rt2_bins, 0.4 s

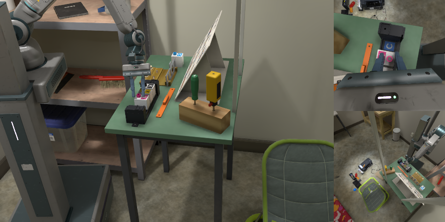R -60 -480 81, -50 -3 -86, -7 100 0, 29. Base. Camera -1382 -698 856, 84 7 -54, 4 -100 -6

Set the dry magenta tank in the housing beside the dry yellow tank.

0 138 125 151 130 125 139 189 128 128 128
